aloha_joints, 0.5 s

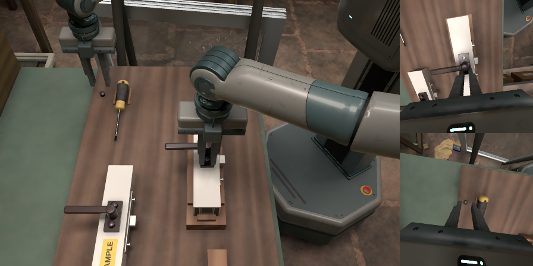R joints 97 25 -109 50 -75 82 -39, 791 -292 73, 0 0 -100, -88 48 0, 30. L joints 102 23 -103 84 -78 82 -59, 670 98 122, 1 -1 -100, -88 48 -2, 14. Torso joints 638. Base. Camera 905 453 790, -30 -51 -80, -87 49 2
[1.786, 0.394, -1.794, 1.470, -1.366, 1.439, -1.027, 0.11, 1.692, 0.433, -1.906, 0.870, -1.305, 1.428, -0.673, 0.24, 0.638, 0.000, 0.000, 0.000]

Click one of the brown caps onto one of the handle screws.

[1.794, 0.392, -1.790, 1.470, -1.353, 1.458, -1.026, 0.00, 1.698, 0.439, -1.906, 0.882, -1.305, 1.429, -0.667, 0.24, 0.636, 0.000, 0.000, 0.000]
